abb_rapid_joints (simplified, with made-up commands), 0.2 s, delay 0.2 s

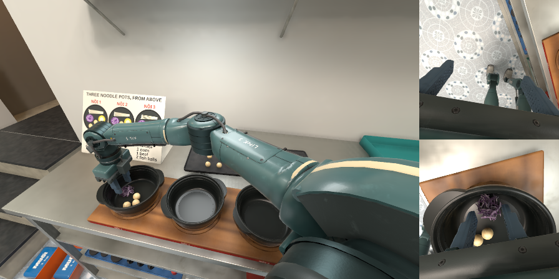R joints 83 8 -93 53 -94 82 6, 586 -54 66, 2 0 -100, 64 -77 1, 41. L joints 105 46 -95 87 -80 97 -139, 508 259 242, 0 0 -100, 0 -100 0, 110. Torso joints 379. Base. Head -38 35. Camera 99 -54 525, 65 -51 -57, -62 -79 0
T_ROB_R: MoveAbsJ [82.9,7.8,-93.1,52.6,-94.0,81.5,5.5], v10, fine, tool0;
T_ROB_R: g_MoveTo 41.2;
T_ROB_L: MoveAbsJ [104.9,46.5,-94.6,87.4,-80.0,96.7,-138.9], v10, fine, tool0;
T_ROB_L: g_MoveTo 110.0;
Set_torso [379.2];
Set_base [0.0,0.0,0.0];
Set_head [-38.1,34.9];

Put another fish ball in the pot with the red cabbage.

T_ROB_R: MoveAbsJ [87.6,17.6,-91.3,60.3,-92.4,85.8,11.7], v300, fine, tool0;
Set_base [0.0,-0.1,0.0];
